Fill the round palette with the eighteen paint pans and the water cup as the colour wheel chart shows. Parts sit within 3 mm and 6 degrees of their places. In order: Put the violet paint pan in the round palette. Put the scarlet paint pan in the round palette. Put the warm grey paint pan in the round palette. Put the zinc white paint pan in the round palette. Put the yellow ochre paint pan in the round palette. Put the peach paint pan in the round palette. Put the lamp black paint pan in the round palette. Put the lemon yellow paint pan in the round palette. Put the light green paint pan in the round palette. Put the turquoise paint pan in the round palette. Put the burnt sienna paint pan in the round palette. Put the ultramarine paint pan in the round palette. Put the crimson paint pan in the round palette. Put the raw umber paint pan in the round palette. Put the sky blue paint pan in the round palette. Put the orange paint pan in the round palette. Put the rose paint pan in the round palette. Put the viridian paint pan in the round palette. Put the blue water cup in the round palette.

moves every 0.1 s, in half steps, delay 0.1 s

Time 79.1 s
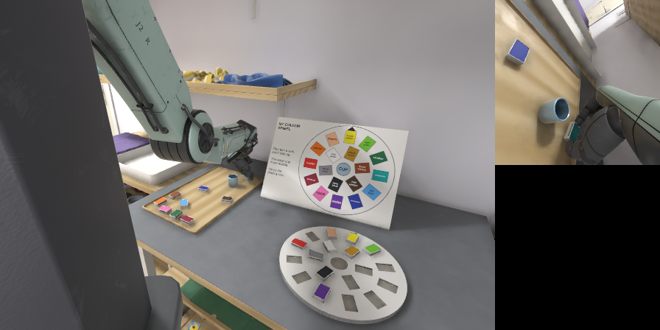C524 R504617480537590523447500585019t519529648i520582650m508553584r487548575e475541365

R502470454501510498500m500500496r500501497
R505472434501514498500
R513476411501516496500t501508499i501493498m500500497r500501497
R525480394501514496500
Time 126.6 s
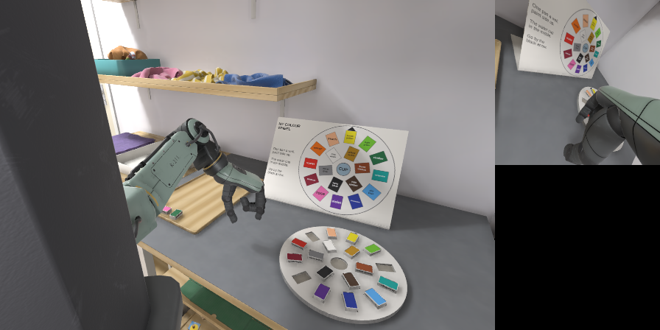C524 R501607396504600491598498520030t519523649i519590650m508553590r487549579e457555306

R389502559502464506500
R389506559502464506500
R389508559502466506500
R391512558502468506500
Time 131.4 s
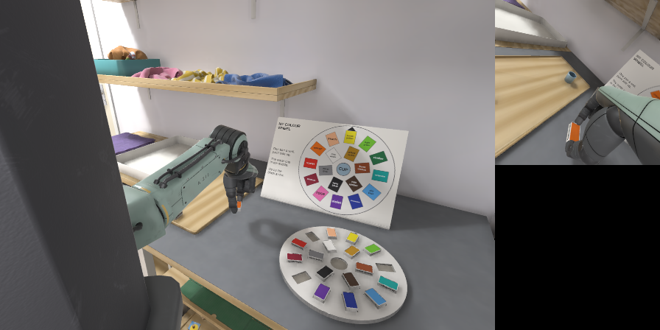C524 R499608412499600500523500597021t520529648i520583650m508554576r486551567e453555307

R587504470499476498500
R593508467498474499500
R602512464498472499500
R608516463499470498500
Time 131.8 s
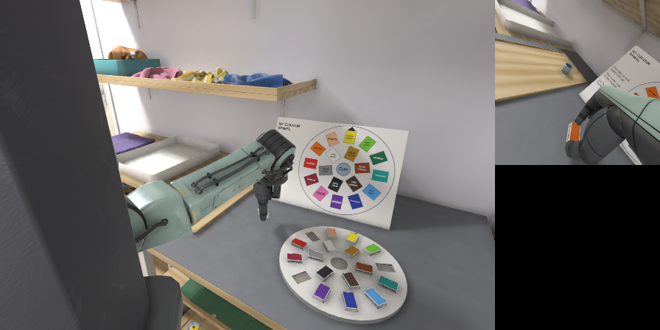C524 R519610405499600500504500600021t520529648i520583650m508554576r486551567e458556315

R610520462499470498500
R604518464498472499500
R591516467498476499500
R568514476498482499500
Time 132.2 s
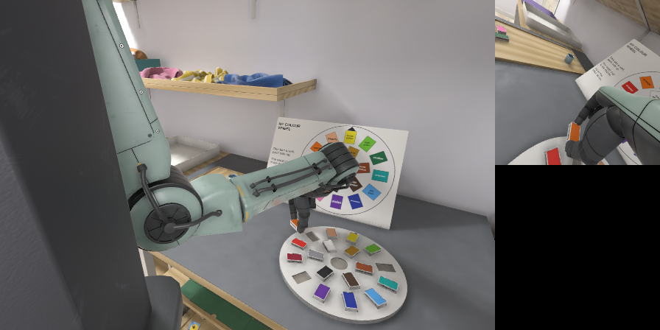C524 R543614396500600501482499598021t520529648i520583650m508554576r486551567e475554325

R540510485498488499500
R519506493
R508502498
hold
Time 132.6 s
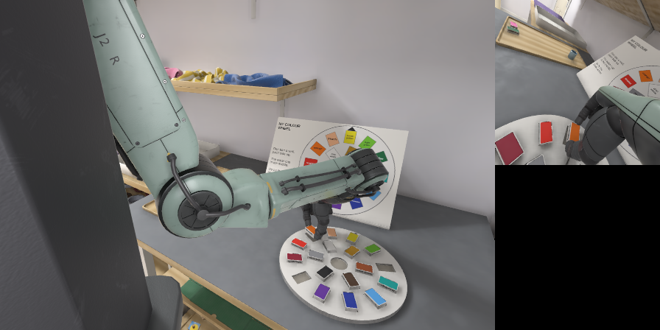C524 R551616393500600500475500597021t520529648i520583650m508554576r486551567e486551328

hold
hold
R499508498500510500500t500504500i500496500
R499516496500520500500t500501500i500499500
R497512497500516500500t500499500i500501500
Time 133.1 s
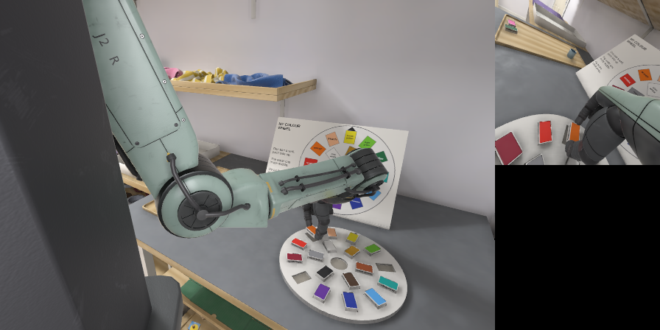C524 R551617393500600500478500597021t520529648i520584650m508554576r486551567e485551328

R498506501
Rt500499500i500501500
R500498500t500499500i500501500
R500484500t500498500i500502500
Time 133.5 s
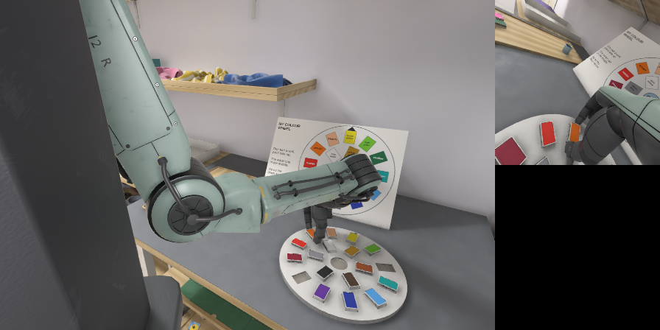C524 R551619393500600500485500599023t519527648i520585650m508554576r486551567e483552327

R498472499m500500501r500500501
R490466501500502500500t500498500i500502500m500499506r500498506
R478468504500506500500m500500507r500499506
R453474509499512498500m500500507r501499507
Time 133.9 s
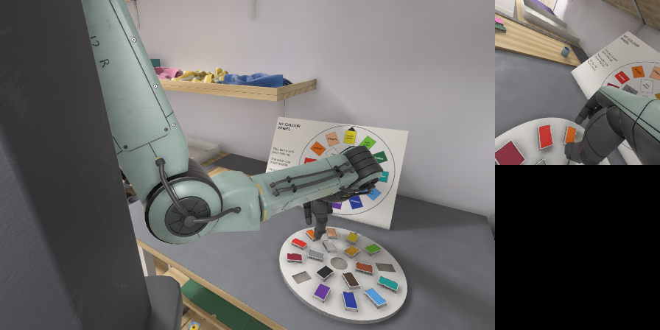C524 R550614393500600500485500599026t519526648i520587650m508554578r486550569e482552327

R425480514501518498500m500500507r501499507
R402486522501518498500t500499500
R387490528499514498500
R381494536500508500500m500500502
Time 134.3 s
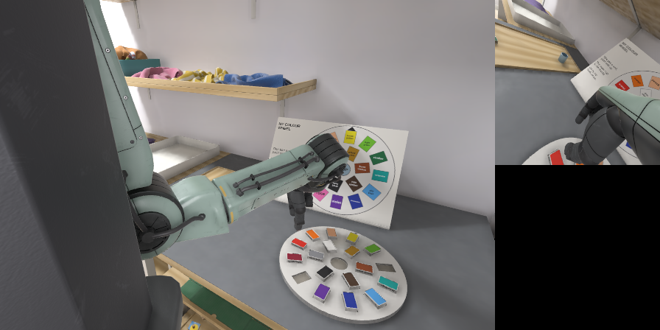C524 R535609396502600500497500600027t519525648i520588650m508553587r487548578e467555321

R382496540502504499500
R386498539502500499500
R391496540502496499500
R393492541r500500501
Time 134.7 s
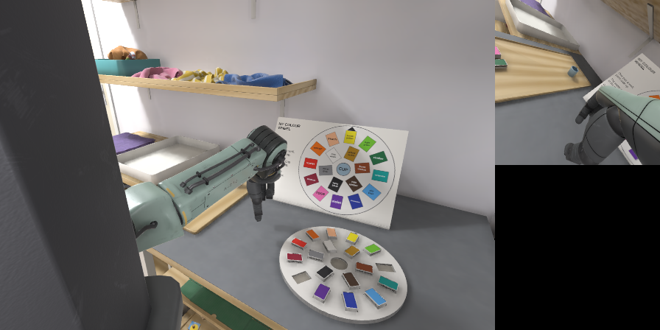C524 R509608405503600499501501600027t519524648i520588650m508553589r487548579e454556311

R393492539501496502500
R394494539501498504500
R398496538
R401502533503504503500
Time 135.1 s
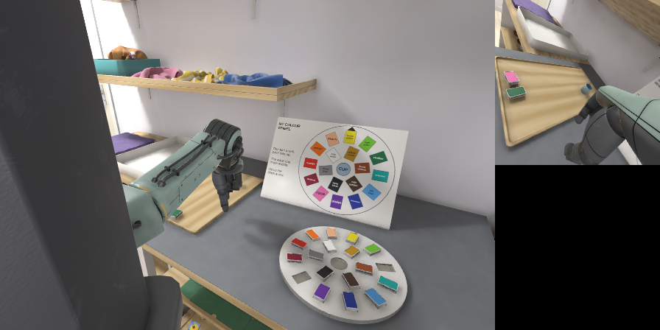C524 R486606413504600499499501600027t519524648i520588650m508553589r487548580e454555306

R404508530502510501500
R408512527501514502500
R413516523501518504500
R416518520501522504500
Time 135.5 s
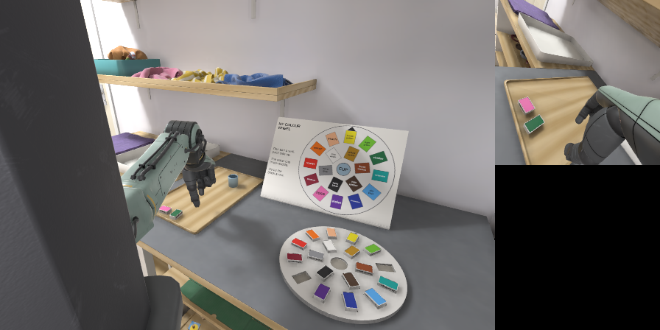C524 R465607420503600499506500600027t519524648i520588650m508553589r487548580e457555305

R417520516501526504500
R422522511501530504500
R427526507501534504500
R439524506501530504500
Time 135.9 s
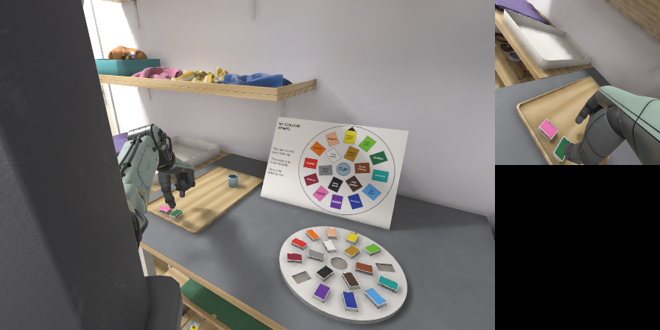C524 R447612424502600499526500597027t519524648i520588650m508553589r487548580e459556310

R460516505501520502500
R482510501501512502500
R494502500
hold
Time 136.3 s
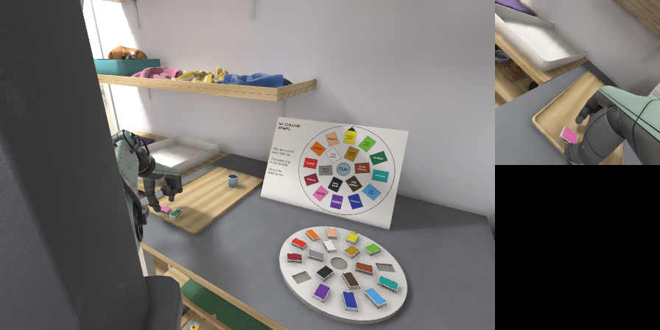C524 R437616425500600500542500591027t519524648i520588650m508553589r487548580e458556315

R500500500
hold
R500506500
R500514500
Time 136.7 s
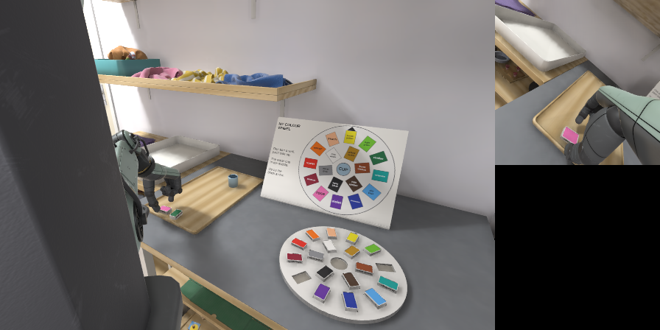C524 R437616425500600500542500591027t519524648i520588650m508553589r487548580e458556315

R502516501
R503510503
R505504509
R507500519
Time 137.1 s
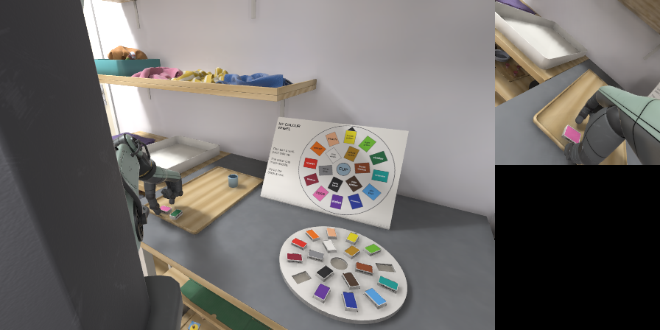C524 R438618425500600500542500591027t519524648i520588650m508553589r487548580e458556315

R508500523
R508500523
R506498515
R503500505
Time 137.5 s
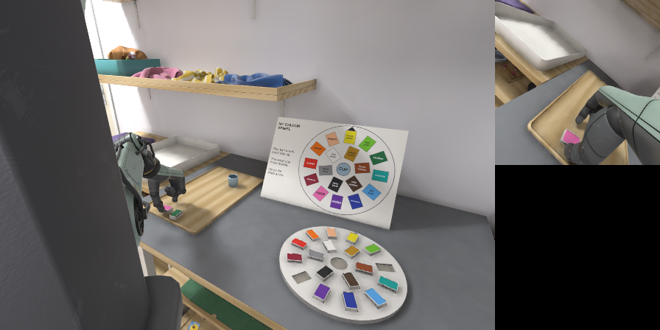C524 R439618430500600500542500591027t519524648i520588650m508553589r487548580e457556319

hold
hold
R495494491t501501500i500498500
R491488482t500504500i500495500
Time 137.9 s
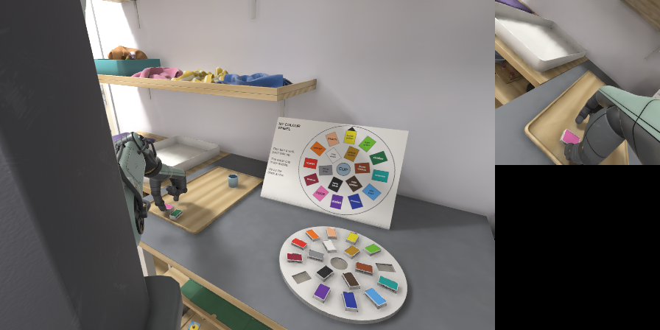C524 R440618430500600500542500591027t519524648i520588650m508553589r487548580e457556319

R494492485i500495500
Rt500504500i500494500
R500510500t500503500i500494500
R501520502t500503500i501494500
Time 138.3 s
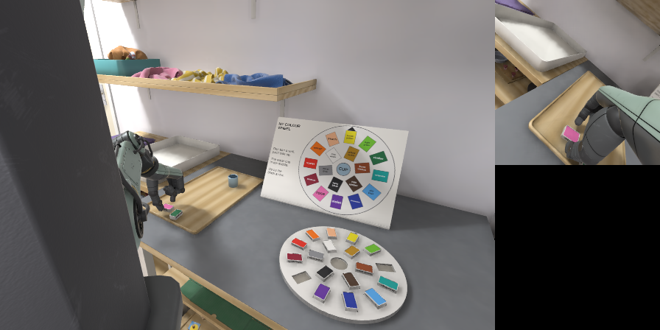C524 R439617428500600500542500591021t519528648i520583650m508553589r487548580e458556317

R500516500t500503500i501494500
R498506501t500504500i501494500
Ri500494500
Rt500504500i501494500
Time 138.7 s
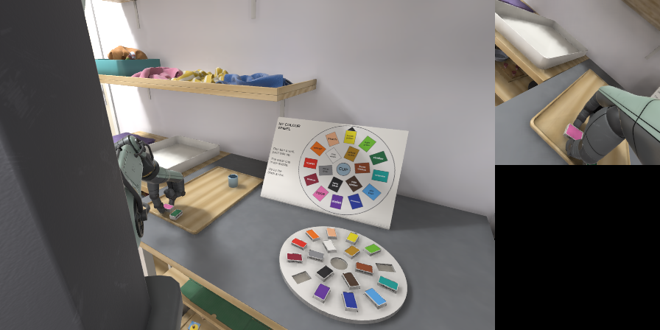C524 R439620428500600500542500591014t520532648i521575650m508553589r487548580e457556317

Rt500501500i500498499
Rt500504499i501495498m500499499r500500498
Rt501508498i501493497m500500496r500500496
R502498499i501493498
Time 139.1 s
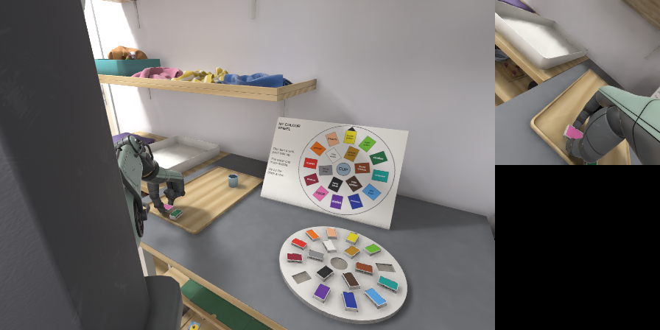C524 R438620428500600500542500591011t519532649i521572650m508553589r487548580e457556317

R500484500m500500496r500500496
R502470499500498500500m500500496r500500497
R510460499500492500500i501493498r500500497
R524460496501484502500m500500496r500500497
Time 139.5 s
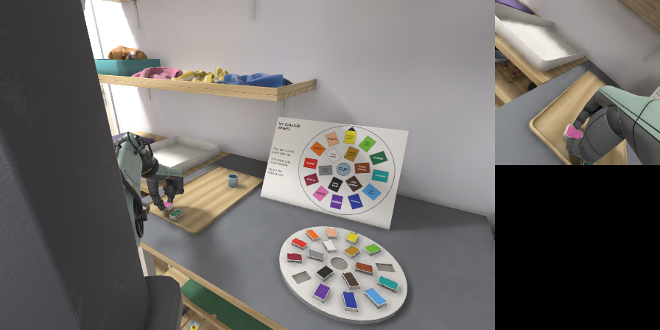C524 R439617428500600500542500591010t520534648i521572650m508553584r487548575e458556317

R539470492500476506500
R551480488500470508500m500500496r500501497
R555480489502466508500
R558484484502468506500m500500497r500501497
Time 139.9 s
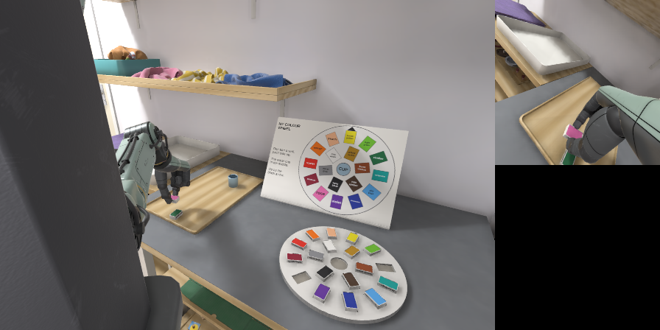C524 R446610426496600500525501597010t520534648i521572650m509553580r487549571e459556311

R563490479502472506500m500501497r500501498
R566492476502474508500
R568492476502474508500r499502499
R572496468500478506500
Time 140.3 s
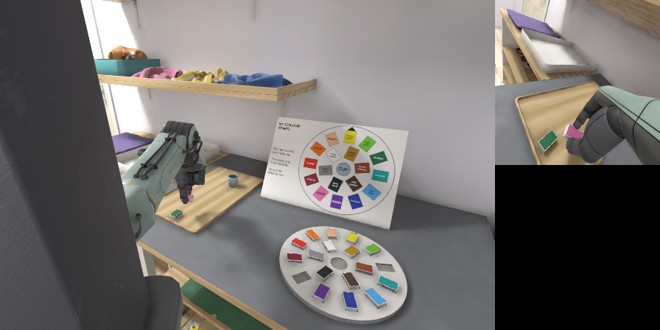C524 R459607422490600500503500600011t520534648i521572650m509554576r487550568e457556307

R576500461499482504500
R579502456497486505500
R581502447497494505500
R583502440497498503500
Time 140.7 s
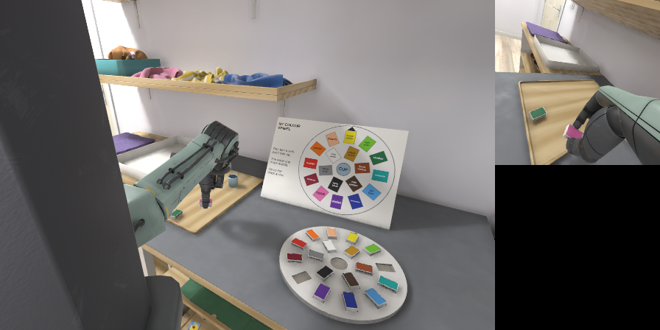C524 R476606413485599499488499599011t520534648i521572650m509554576r486552568e454556308

R586504433498502501500
R587504429498506501500
R587504423496508499500
R585504417497508495500
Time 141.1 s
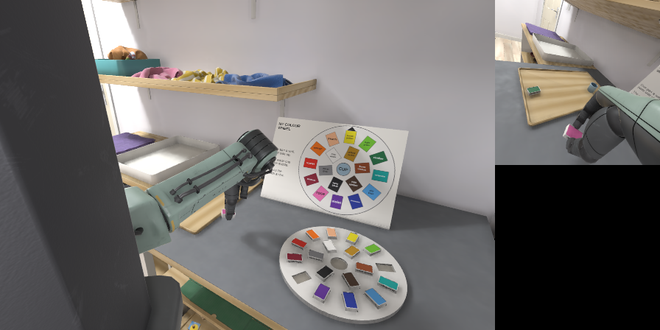C524 R494606399482598500490498599011t520534648i521572650m509554576r486552568e452556309

R585508415496506493500
R584516413495500491500
R585522415497492488500
R587526415496484486500
